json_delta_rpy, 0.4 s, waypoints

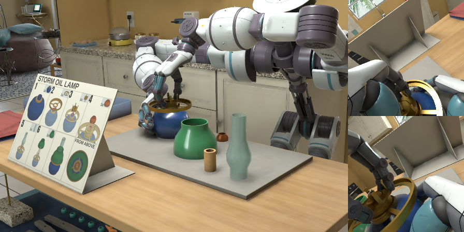R 642 -240 916, 24 86 -45, 97 -26 1, 119, tips 22 -20 149, 30 134 152, 6 124 155. L 639 -225 1006, 0 0 -100, -98 22 0, 48, tips 22 -25 153, 35 -91 155, 8 -96 154. Camera 1973 732 1418, -79 -55 -28, -56 82 -4

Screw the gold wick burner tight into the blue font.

{"right": {"position": {"x": -0.1, "y": 0.8, "z": -0.4}, "rotation": {"roll": 0.1, "pitch": 0.5, "yaw": 0.2}, "grip": 0.96, "thumb": {"thumb_x": 1.8, "thumb_y": 23.9, "thumb_z": 4.9}, "index": {"index_x": -2.6, "index_y": -22.5, "index_z": 6.2}, "middle": {"middle_x": 0.4, "middle_y": -5.0, "middle_z": -0.3}}, "left": {"position": {"x": 0.8, "y": 3.0, "z": 0.9}, "rotation": {"roll": -0.3, "pitch": -0.6, "yaw": -37.2}, "grip": 0.28, "thumb": {"thumb_x": 1.5, "thumb_y": -29.2, "thumb_z": -7.3}, "index": {"index_x": -2.2, "index_y": 15.7, "index_z": -3.8}, "middle": {"middle_x": 0.2, "middle_y": 13.9, "middle_z": -3.8}}}
